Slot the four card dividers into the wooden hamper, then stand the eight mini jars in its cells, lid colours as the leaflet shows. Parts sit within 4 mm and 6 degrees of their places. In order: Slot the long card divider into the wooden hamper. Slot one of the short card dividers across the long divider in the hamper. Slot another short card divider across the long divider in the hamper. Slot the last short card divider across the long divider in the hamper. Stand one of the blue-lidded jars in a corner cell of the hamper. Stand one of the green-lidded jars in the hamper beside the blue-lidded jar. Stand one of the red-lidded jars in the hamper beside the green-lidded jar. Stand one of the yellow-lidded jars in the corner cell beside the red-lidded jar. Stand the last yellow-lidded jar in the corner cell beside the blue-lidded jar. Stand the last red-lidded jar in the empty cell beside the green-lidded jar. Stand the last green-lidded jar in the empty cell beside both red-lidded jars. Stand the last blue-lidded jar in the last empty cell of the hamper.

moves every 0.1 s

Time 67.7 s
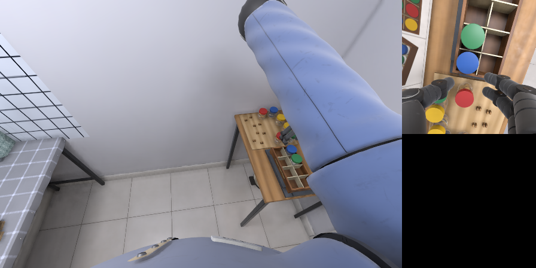C551 R626689397500600499404499473056t500460676i515539678m485538678e538538379

R487497549501492500500
R487497548501492499500
R487498548501492499500
R486498549501491500500
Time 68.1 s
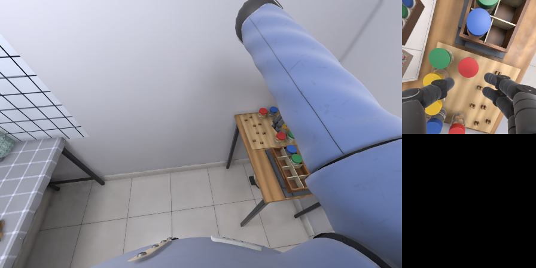C551 R620689419500600499408500460056t500460676i515539678m485538678e537540379

R486499549501491500500
R487499548501492500500
R487499548501493500500
R487499549501493499500
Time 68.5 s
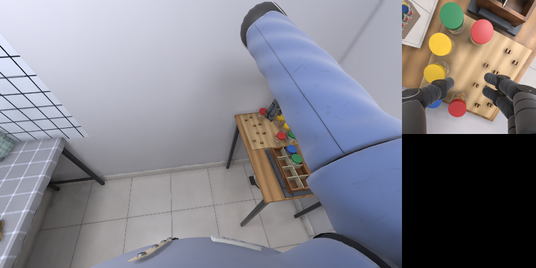C551 R615690441501600499414500450056t500460676i515539678m485538678e541544379

R487502547501492499500
R487507545501493500500
R489511541501494500500
R492513534501496500500e533535499
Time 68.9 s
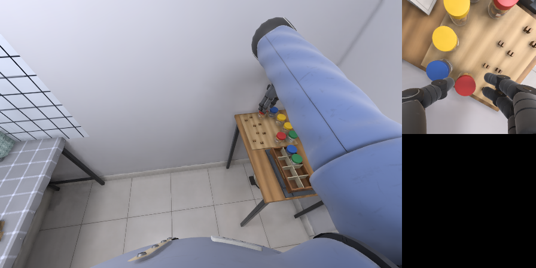C551 R610693459501600498419500442056t500460676i515539678m485538678e551553380

R494510522502497500500e525530500
R496504507e514517500
Re509507500
hold
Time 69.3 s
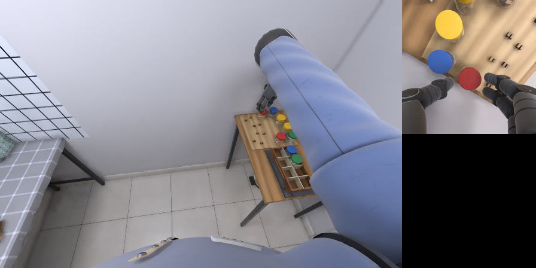C551 R608697465501600499420501440056t500460676i515539678m485538678e555560380

hold
hold
R500500499
R500500498
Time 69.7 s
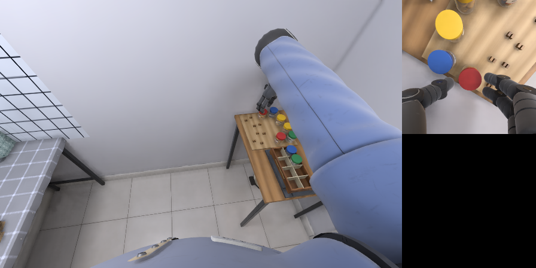C551 R609697465501600500420501440056t500460676i515539678m485538678e555560380

R499499498
hold
hold
hold
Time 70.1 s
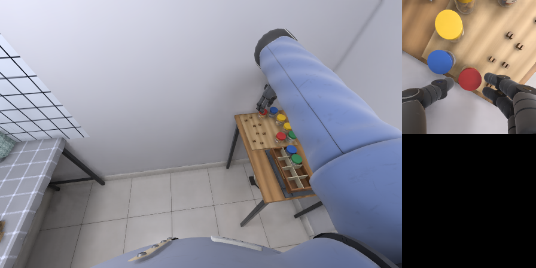C551 R609697465501600500420501440056t500460676i515539678m485538678e555560380

R499507499t500497500i500503500m500503500
R498515499
R499517499
R499514499500500500500
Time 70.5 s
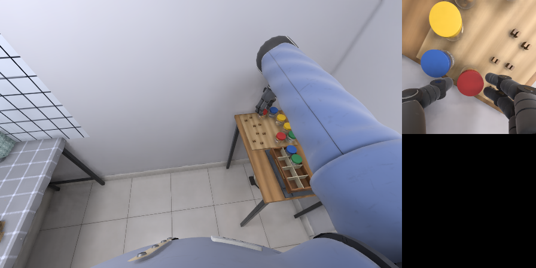C551 R609703465501600499420501440061t500457676i515541678m485541678e557564379

R498507499
hold
hold
hold
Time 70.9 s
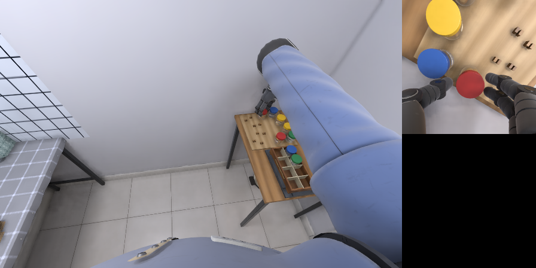C551 R608705466501600499420501440062t500457676i515541678m485541678e558566379

R499498498
hold
Rt500505500i500495500m500495500
hold
Ri500495500m500495500
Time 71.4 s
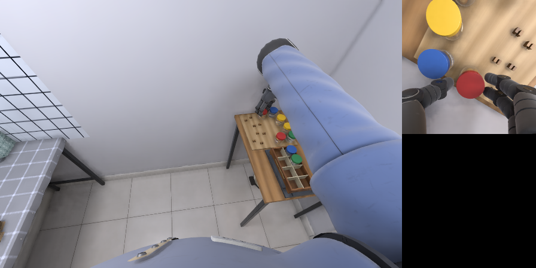C551 R609705465501600499420501440058t500459676i515539678m485539678e558566379

Rt500505500i500495500m500494500
Ri500495500m500494500
Rt500504500i500495500m500494500
Rt500499500i500495500m500500499
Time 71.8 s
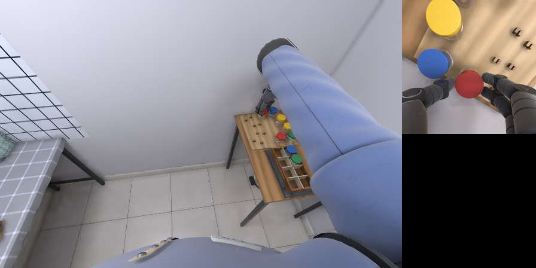C551 R608705466501600499420501440048t500463677i515533678m485534678e558566379

Rt500505499i500497499m500496499
Rt500514497i500491498m500489497
Rt500523494i500486496m500483496
R499491498t500523493i500484495m500482495
R499478497t500523493i500482495m500481495
R500469489500501500500m500480495
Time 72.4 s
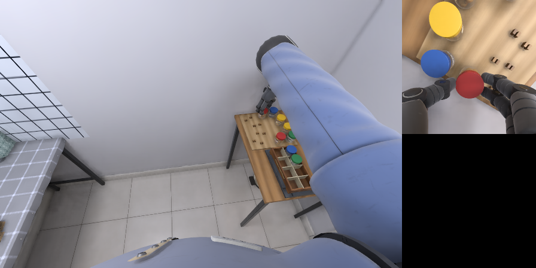C551 R609701465501600500420501440045t500466676i515532678m485533678e556563379

R503468474500503500500
R507474460500505500500
R510482452499505500500
R511489448499506500500
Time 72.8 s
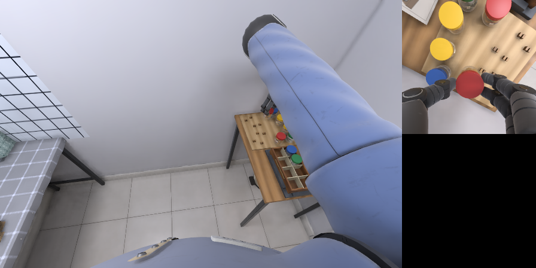C551 R612690450501600501417501445044t500466676i515532678m485533678e543550379

R512491447499506500500
R512492447499506500500
R511492447499507500500
R511491447499507500500
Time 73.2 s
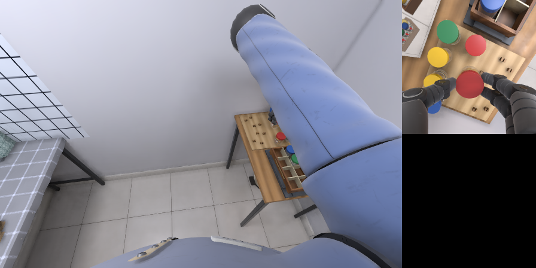C551 R617687427501600501412501453044t500466676i515532678m485533678e533545378

R512491447498507500500e500492500
R511492447498506501500
R511492447499507501500
R512492448499507500500
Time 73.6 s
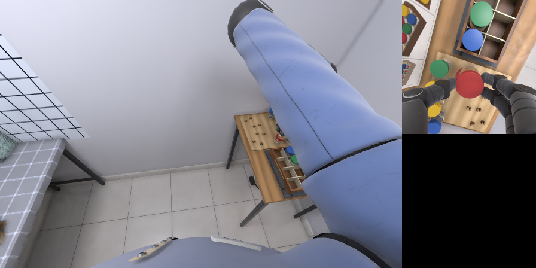C551 R623685404500600500407500463044t500466676i515532678m485533678e532542378

R511491448499507500500
R510491447499507500500
R511491448499506500500e512497501
R511491448499506500500e515496502
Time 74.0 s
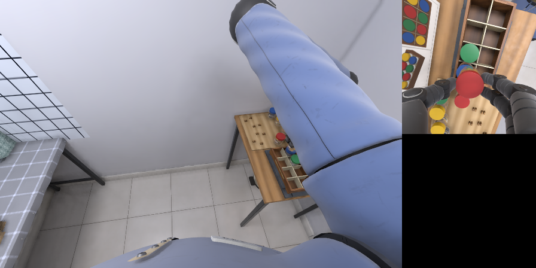C551 R629680381500600500404500472044t500466676i515532678m485533678e533538378

R511492447499506500500
R511497451499506500500
R509511457499505501500
R507519470500504500500
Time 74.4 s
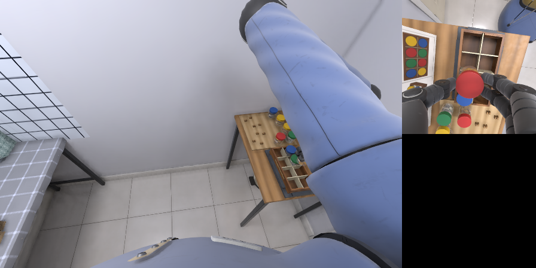C551 R633681360500600500402500481044t500466676i515532678m485533678e541541380

R503526484499503500500
R500521494499502500500
R499509498
hold
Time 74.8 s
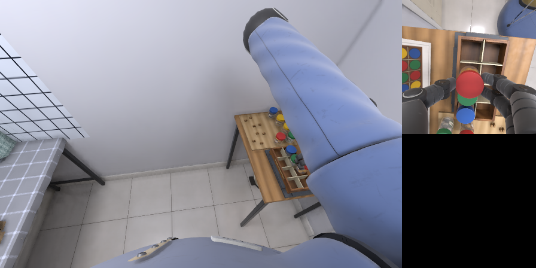C551 R634690356499600499401499484044t500466676i515532678m485533678e543548380

hold
hold
R499498499
hold
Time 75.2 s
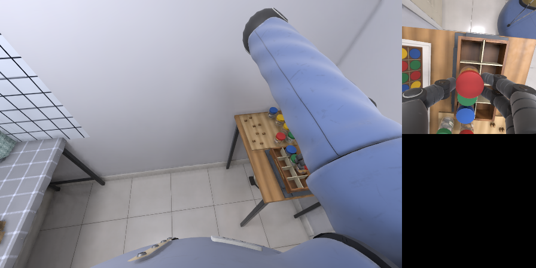C551 R634690356500600499401499484044t500466676i515532678m485533678e543548380

R498497500
hold
hold
hold
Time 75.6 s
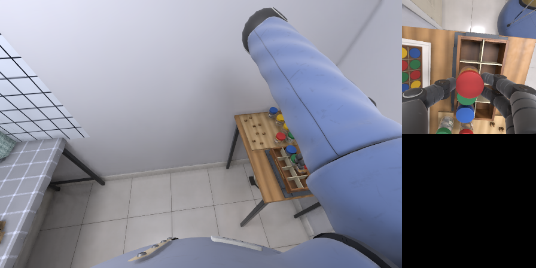C551 R634690356500600499401500484044t500466676i515532678m485533678e543548380

R500502498
R500505497501500499500
R499508497
R498509498
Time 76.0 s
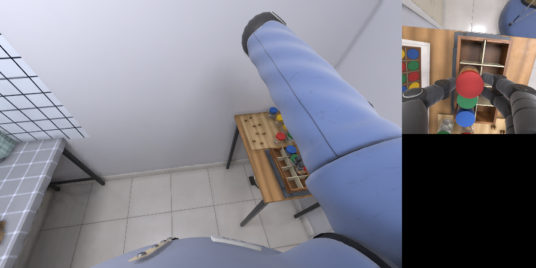C551 R634692355500600500401500484044t500466676i515532678m485533678e543550380

R499513499
R499515499
R499515499e505512500
R499512499e505509500
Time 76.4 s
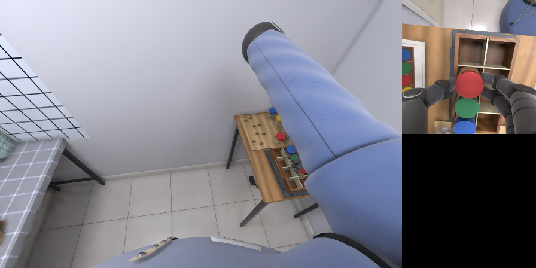C551 R634701355500600500401500484044t500466676i515532678m485533678e544556380

R499508499
R498505499
hold
R499499499
hold
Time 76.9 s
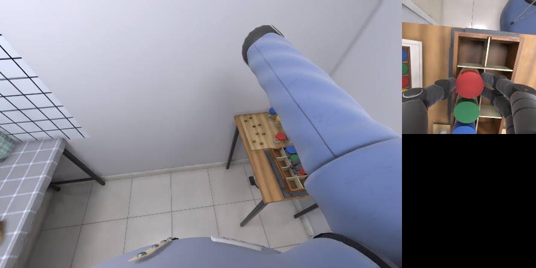C551 R634703355500600500401500484044t500466676i515532678m485533678e544558380

hold
Rt500512497i500491498m500490498
Rt500499500i500499500m500499500
Rt500498500i500501500m500501500
Rt500498500i500503500m500503500
Rt500497500i500504500m500504500
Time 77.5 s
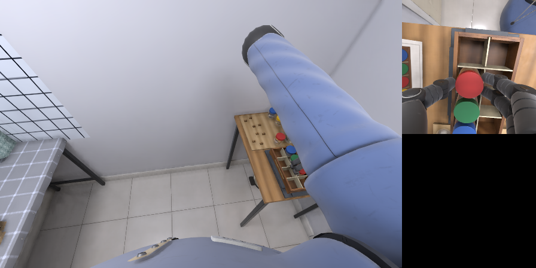C551 R634703355500600500401500484050t500463677i515534678m485535679e544558380

Rt500496500i500505500m500505500
Ri500504500
Rt500498500
R499491500
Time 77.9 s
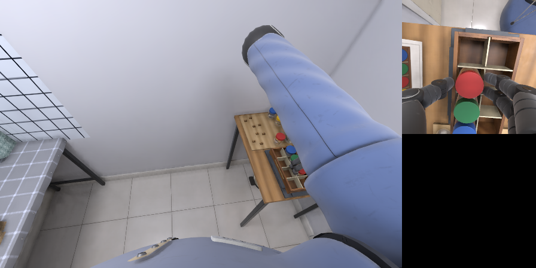C551 R634703355500600500401500484057t500459677i515538678m485539678e544558380

R499479503
R500472513
R502471527
R504478539
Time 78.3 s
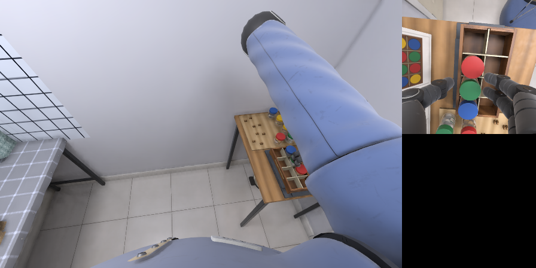C551 R635692365501600500401501484057t500459677i515539678m485539678e542550380

R504488548
R505497551
R505502551e509500501
R504504551500501499500e512502501
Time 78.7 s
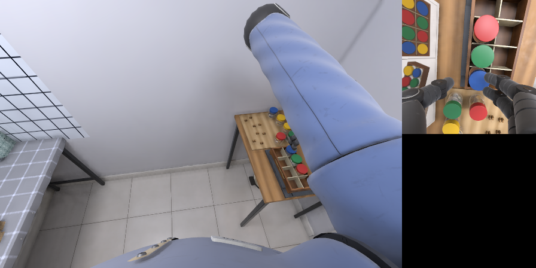C551 R637691387500600499401500484057t500459677i515539678m485539678e543545380

R504504551
R503504551
R503508549
R504506550
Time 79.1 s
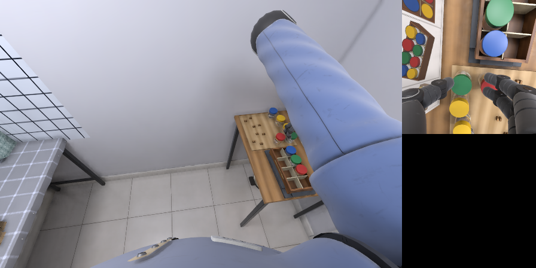C551 R639696411501600499401500485057t500459677i515539678m485539678e549549380

R504506550
R504505545
R503503538
R502501526
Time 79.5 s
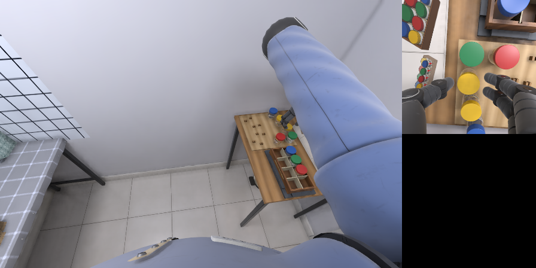C551 R641698430501600499401501485057t500459676i515539678m485539678e558553380

R499500511
hold
hold
hold
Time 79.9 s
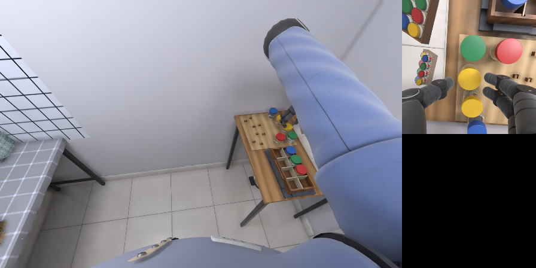C551 R641698431501600499401501485057t500459677i515539678m485539678e560554380

hold
R500499498
R500499498
hold
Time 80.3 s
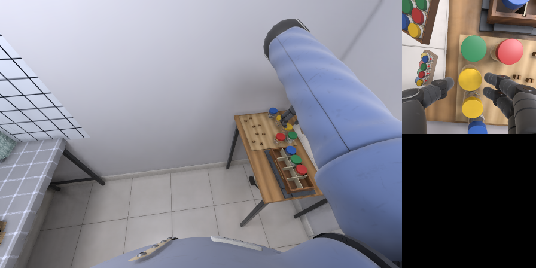C551 R641699431501600500401501485057t500459677i515539678m485539678e560554380

hold
R498506499t500498500i500503500m500502500
R498515500
R499517500t500498500
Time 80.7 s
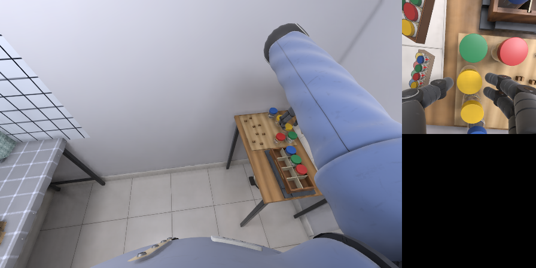C551 R641704431501600499401501485061t500458676i515541678m485541678e561557380

R499513500
R499506499
hold
hold
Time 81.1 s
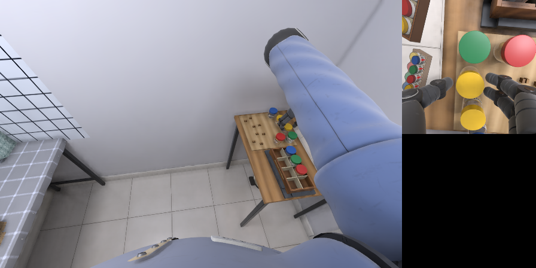C551 R641707431501600500401501485062t500457676i515541678m485541678e562559380

hold
hold
R499499499
Rt500505500i500495500m500494500
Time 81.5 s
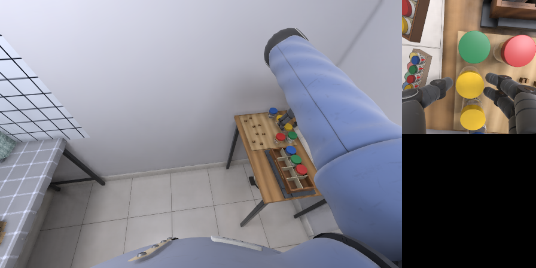C551 R641707431501600500401501485061t500457676i515541678m485541678e562559380

hold
Rt500505500i500495500
Rt500505500i500495500m500494500
Rt500505500i500495500m500494500
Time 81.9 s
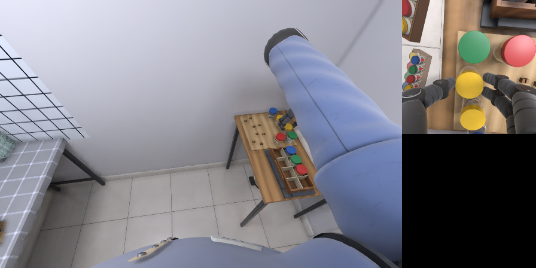C551 R641707431501600500401501485049t500463677i515535678m485534679e562559380

Rt500505500i500495500m500494500
Rt500499500i500495500m500499499
Rt500505499i500497499m500495498
Rt500514497i500491498m500489497
Rt500523493i500486496m500483496
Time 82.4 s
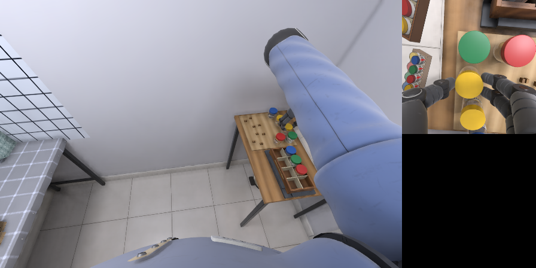C551 R641707431501600500401501485046t500464677i515532678m485533678e562560380

R499491499t500524492i500484495m500481495
R499479499t500524492i500483495m500480495
R499465498t500523493
R499456497500499500500
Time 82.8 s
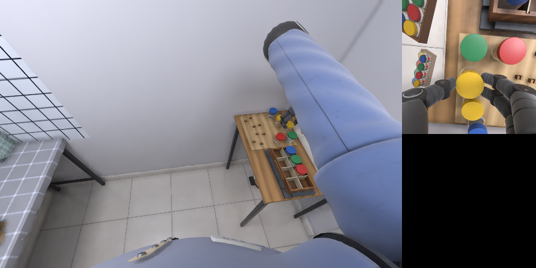C551 R641699431501600500401501485044t500466676i515532678m485533678e559554380

R498459487
R497472468
R496485454
R497492449e489493499
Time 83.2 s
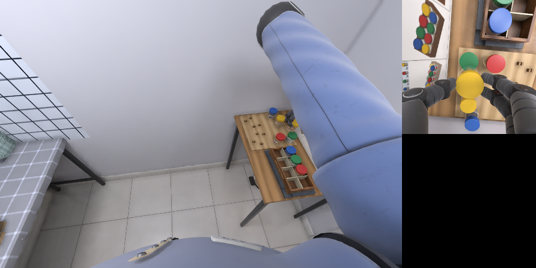C551 R640686419501600501401501484044t500466676i515532678m485533678e551544380

R497496448
R496497447
R496496447
R496497447
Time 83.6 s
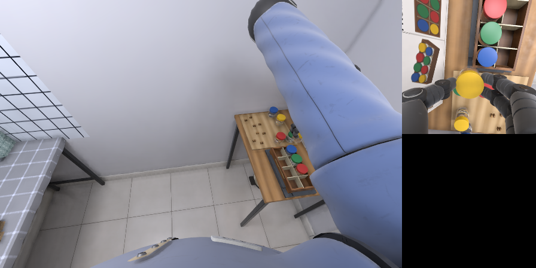C551 R639683396501600501401501484044t500466676i515532678m485533678e544540380

R496497447499500501500
R496497447
R497496448
R497496448500501500500
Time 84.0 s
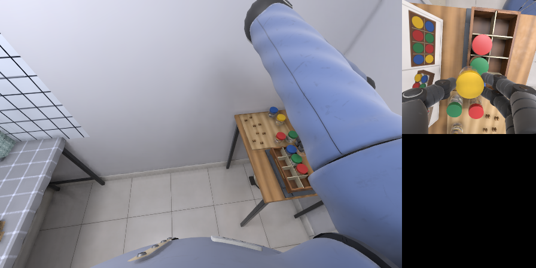C551 R638682374500600501401500484044t500466676i515532678m485533678e543540380

R496496447e508503501
R496496447
R496499450
R496503453
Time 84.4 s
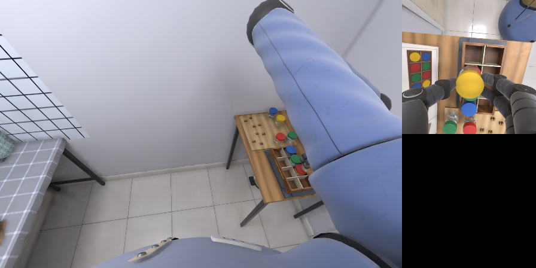C551 R637683351501600501401501485044t500466676i515532678m485533678e545543380

R497510465
R499520481
R499519493
R498508497e506507500
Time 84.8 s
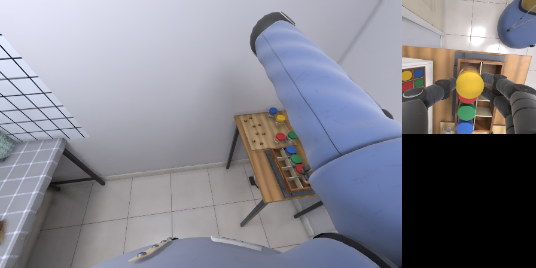C551 R636690341500600501401500485044t500466676i515532678m485533678e549551381

hold
R499497499
R499497500500500500500
R499499499
